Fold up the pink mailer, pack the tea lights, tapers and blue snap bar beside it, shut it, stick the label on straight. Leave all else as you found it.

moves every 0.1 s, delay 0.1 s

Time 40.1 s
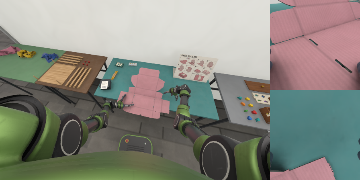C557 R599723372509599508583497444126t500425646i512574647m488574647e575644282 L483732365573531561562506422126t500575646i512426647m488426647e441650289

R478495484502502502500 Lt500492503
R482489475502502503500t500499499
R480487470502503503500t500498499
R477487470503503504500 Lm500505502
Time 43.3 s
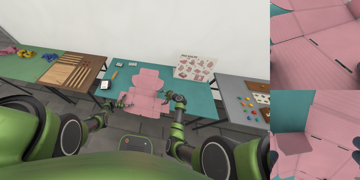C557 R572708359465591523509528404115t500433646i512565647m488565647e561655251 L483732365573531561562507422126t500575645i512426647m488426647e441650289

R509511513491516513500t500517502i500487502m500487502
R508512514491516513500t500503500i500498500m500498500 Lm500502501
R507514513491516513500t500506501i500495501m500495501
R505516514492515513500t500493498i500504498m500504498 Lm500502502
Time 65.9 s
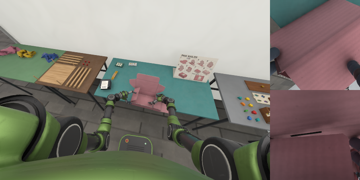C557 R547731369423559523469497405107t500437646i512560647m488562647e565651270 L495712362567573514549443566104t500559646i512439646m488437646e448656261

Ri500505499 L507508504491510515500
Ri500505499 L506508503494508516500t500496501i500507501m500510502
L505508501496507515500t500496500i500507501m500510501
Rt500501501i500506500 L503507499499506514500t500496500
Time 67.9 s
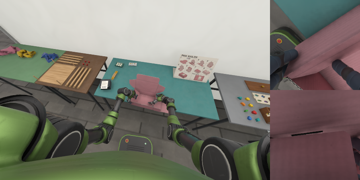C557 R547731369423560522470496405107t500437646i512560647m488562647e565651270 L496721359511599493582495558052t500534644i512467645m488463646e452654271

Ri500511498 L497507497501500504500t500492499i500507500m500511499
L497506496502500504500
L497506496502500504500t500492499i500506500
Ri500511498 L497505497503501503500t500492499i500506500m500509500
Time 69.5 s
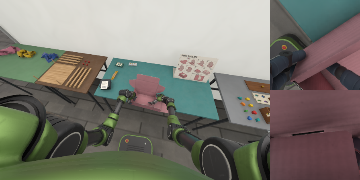C557 R547731369423560522471497404107t500437645i512561647m488562647e565650270 L494723357502600497583500557030t500524644i512478645m488474646e451655268

Ri500513497 L497507501506519503500
L497508502507521503500
L497507503507522503500
L497507504508522503500
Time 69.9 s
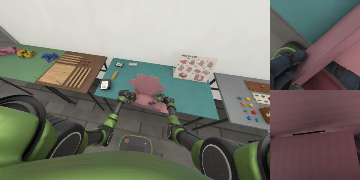C557 R546731369423560522471497404108t500437645i512563646m488562647e565650270 L493724357499600503591500541027t500522644i512480645m488476645e451655268

L498506507510522502500t500495499i500504500m500507499
Ri500510498 L500504509512521502500m500508499
L501503512513520501500t500496500
Rt500501501 L503502513514519501500t500498500m500511498
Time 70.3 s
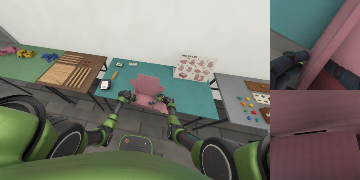C557 R547731369423560522470497405109t500437645i512563646m488562647e565651270 L493725358498599513599499517025t500520643i512483645m488474646e451655267

Ri500509498 L503502514514518501500t500497500i500502500m500511498
L503502514514517501500t500497500i500501500m500507498
L504503516515516501500t500499500i500499500m500504499
Ri500508499 L505504519515514501500t500500501i500498501m500502500
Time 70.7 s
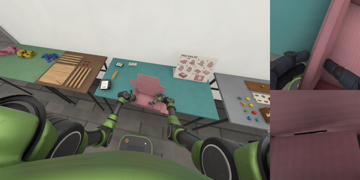C557 R547731369423560522470497405109t500437646i512564646m488562647e565651269 L494726362502596529600500495022t500521644i512484645m488479646e451655266

Rt500501500 L505504523515512501500t500501501i500497501m500500501
Ri500507499 L505505524515510500500t500502501i500497501
L506506525513507500500m500499500
Ri500506499 L506506524511505500500i500496501m500497500
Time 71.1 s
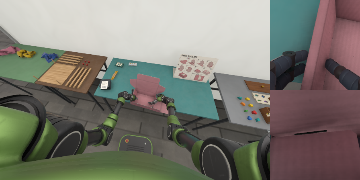C557 R547731369423560522470497405109t500437646i512564646m488562647e565651269 L495726369506590542598502482025t500523645i512482646m488480646e451655269

L506506525508503500500
L504504518t500498500
Ri500506499 Lt500497500
Ri500505499 L499502503501500500500
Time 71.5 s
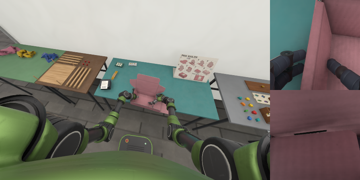C557 R547731368423560522470497405108t500437646i512563647m488562647e565651269 L498728378509584553597504476031t500526646i512478647m488478646e453654274

Lt500496499
Lt500495499
Ri500505499 L500500500500500500500
Ri500504499 Lt500494499
Rt500501500
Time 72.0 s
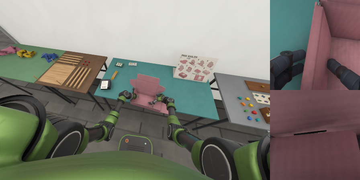C557 R547731368423560522470496405109t500437646i512563646m488562647e565651269 L498728378509584553597504476031t500526646i512478647m488477646e453654274

Lt500494499
Ri500503500
Lt500494499
L497500498
Ri500502500 L495500494499500501500t500494498
L496501499500500501500
L499503508502500500500t500494498
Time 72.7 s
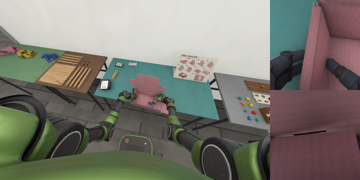C557 R546731368423560522470496405108t500437645i512564646m488562647e565651269 L498728377509584553597504476029t500524646i512478647m488477646e452654273

Ri500501501 L503505517504500499500
Ri500501501 L504505521504499499500
Ri500501501 L503505519
L501504513502500500500
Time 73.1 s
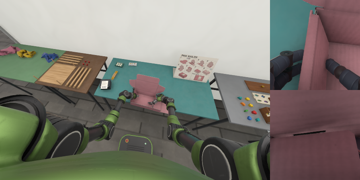C557 R546731368423560521471496404108t500437645i512563646m488562647e565650270 L499729381510583555597504476029t500523645i512478647m488477646e453653277

Ri500500501
hold
hold
Rt500500501
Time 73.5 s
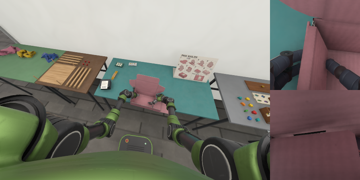C557 R546731368423560521471496404108t500437645i512563646m488562647e565650270 L500729384511582556597504475029t500524645i512478647m488477646e454653279

Rt500500501i500499501
Lt500497500i500502500m500501500
Rt500501500 L497501503501499500500t500500501i500505500m500505500
Lt500501500
Ri500498501 L496500503502500499500i500505500
Li500505500m500505500
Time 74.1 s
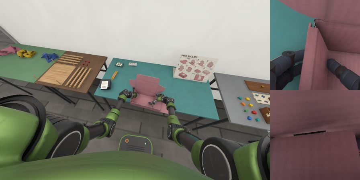C557 R546731368423560521471496404109t500437646i512563646m488562647e565650270 L500729384511582557597504476028t500526646i512481647m488480646e454653279

L497499502502500499500t500499500i500505500m500505500
Ri500497501 L497499502502500499500t500499500i500505500
Rt500500499 Li500506500m500505500
Li500506500m500505500
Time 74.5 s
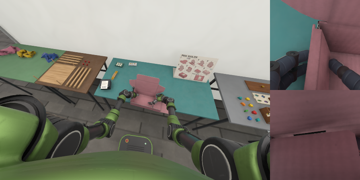C557 R546731368423560521471496404108t500437646i512563646m488562647e565650270 L499729384512580558597503476026t500529646i512487647m488485646e454653278

Ri500497502 L499500501t500498499i500506499m500505500
Li500500499m500505500
Ri500496502 Lt500495498i500504498m500501499
Rt500500501 Lt500481494i500512494m500510495
Lt500470489i500521490m500518491
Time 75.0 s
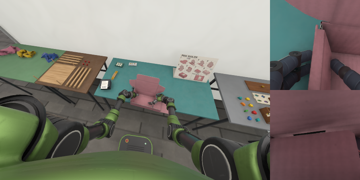C557 R546731368423560520471496404108t500437645i512563646m488562647e565650270 L498729384512580559597503475024t500531646i512489647m488490647e454653278

Lt500465485i500525487m500523488
Li500525487
Ri500495502 L501498499t500473488i500525487m500522488
Rt500501500 L502497498501499501500t500482492i500525487m500522488
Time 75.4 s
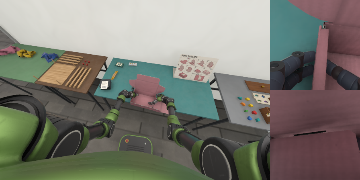C557 R547731368423560520471496404109t500437645i512563646m488562647e565650269 L498729385512580559597503476003t500515641i512495645m488495644e454653278

Ri500494502 L503496498501498502500
L503496498501498503500m500522488
L503496499501498503500i500524486
R498509493i500493502 L503496499
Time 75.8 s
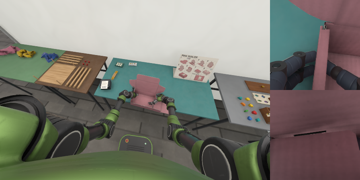C557 R547731368423560520471496404108t500437645i512563646m488562647e565651269 L498729385509580560597506478003t500516642i512496646m488495645e454653277

L503496499500499502500
hold
Ri500493502 L503497499500500501500
hold
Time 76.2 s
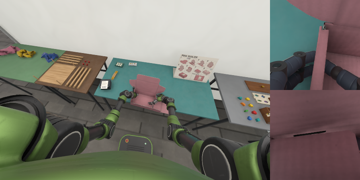C557 R547731368423560520471496404108t500437645i512563646m488562647e565651269 L498728385506580560598508480003t500516642i512496646m488496645e454653277

hold
Ri500492502 L503498499504503496500
Rt500501501 L503498499508506493500t500486495i500518490m500517491
L502499499510507491500t500492498i500514492m500513493
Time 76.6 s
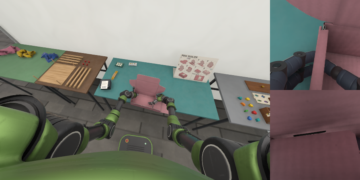C557 R547731368423560520471496404108t500437645i512563646m488562647e565651269 L498728385506579561597508479003t500516642i512496646m488496645e454653277

L502499499509506493500t500495500i500512494m500510495
Ri500492502 L502501499506504495500t500497500i500511495m500509496
Rt500501500 L503503499t500498500m500508496
Ri500492502 L503505499t500499500
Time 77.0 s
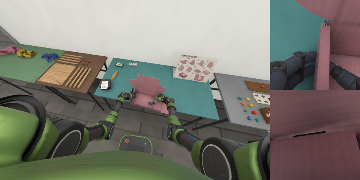C557 R547731368423561521471496404108t500437646i512562646m488562647e565651269 L498728385517572568596502474005t500517643i512495646m488495645e453653275

L503507499t500500501i500511494m500508496
L503508499i500510495m500507497
L503510498t500501500
L503511498i500509495m500506497
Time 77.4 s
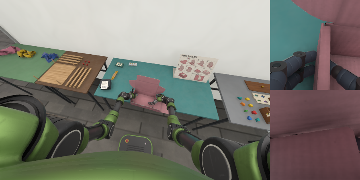C557 R547731368423560520471496404107t500438646i512561646m488562647e565650270 L498729386517572567596502473006t500519645i512496646m488495645e453653277

L502512498t500497498i500506497m500503499
L502513498
Li500505498
R498510496t500500499i500495503 L502513498t500498499
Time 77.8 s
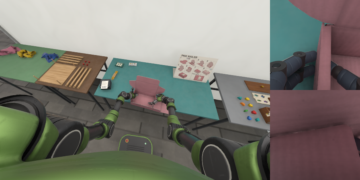C557 R547731368423560520472496404106t500438646i512560646m488562647e565650271 L498729387517573566596502474006t500518644i512496646m488495645e453653279

hold
Ri500496502 Lm500503499
Rt500499500
L503513498
Ri500497501 L500502502500500500500
Rt500500501
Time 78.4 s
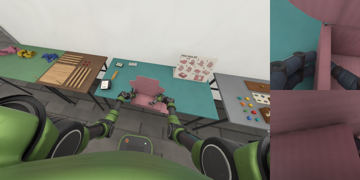C557 R547731369423560520472496404107t500437645i512560647m488562647e565650271 L498729387517574566596502473006t500518643i512495646m488495645e453653279

Ri500498501 Lt500497500i500507498m500504499
Lt500496499i500506498
Rt500501500
Ri500496502 Lt500495499
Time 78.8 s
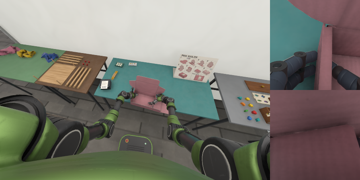C557 R547731368423560520472496404108t500436646i512562646m488562647e565650270 L498729386516575565596502474006t500519644i512497646m488496645e453653278

hold
L500500500500500500500
hold
R498510494
hold
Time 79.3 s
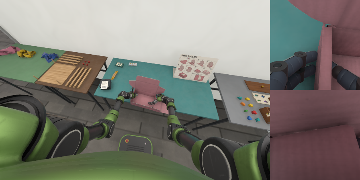C557 R547731368423560520472496404108t500437646i512562646m488562647e565650270 L498729386516575564596502474006t500519644i512496646m488496645e453653278

L500500500500500500500
hold
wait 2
R498507495 Lt500496499i500504499m500503499
R499505496 Lt500499500i500502500m500501500
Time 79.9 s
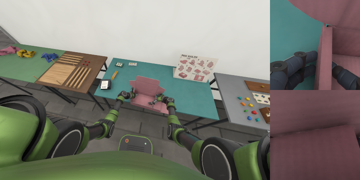C557 R547731368423560520472496404108t500437646i512562646m488562647e565650270 L498729386516575564596502474006t500519644i512497646m488496645e453653278

Lt500501500i500499500m500499500
R499505496 Lt500502500i500498500m500498500
Ri500495502 Lt500503500i500496500m500496500
Lt500504500i500495500m500495500
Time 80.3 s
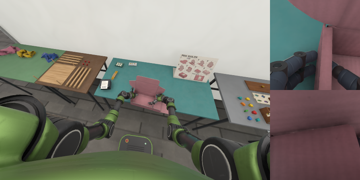C557 R546730368423561520472497404108t500437646i512562647m488562647e565651269 L498729386516575564596502474008t500520644i512495646m488495645e453653277

Lt500512501i500481500m500482501
Lt500510501i500482500m500483501
Rt500499500 Lt500505501
Lt500499500m500493500
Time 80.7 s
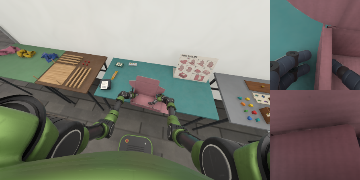C557 R546730368423561521472497404108t500437646i512562647m488562647e565651269 L498729386516575564596502474030t500530645i512482646m488482646e453653277

Ri500494501 L500500499t500495500m500497500
hold
hold
hold
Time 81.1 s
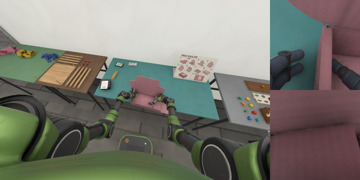C557 R546730368423561521472497404109t500436646i512562647m488562647e565651269 L498729385516575564596502474035t500527645i512475646m488475646e453653277

Rt500501500
hold
R499505497 L501504498t500503500i500497500m500497500
R500503497 L503509497
R501501499503500498500t500504501i500495501m500497501 L504511496t500506500i500494500m500494500
R503499500501502498500t500506501i500494501m500495501 Lt500504500
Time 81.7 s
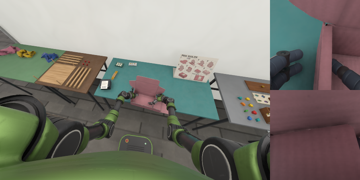C557 R546730368423561521472498404108t500437646i512562647m488562647e565651269 L498730385516575564596502474038t500529645i512473647m488473646e453653278

R508497500500503498500t500506501i500495501 L502508497t500506500i500494500m500494500
R516494499498504498500 L501505497t500504500
R526491495497502496500t500504500i500496500m500496500 L501500496t500507500i500493500m500493500
R537489491497500493500t500504500i500496500m500496500 L500492493
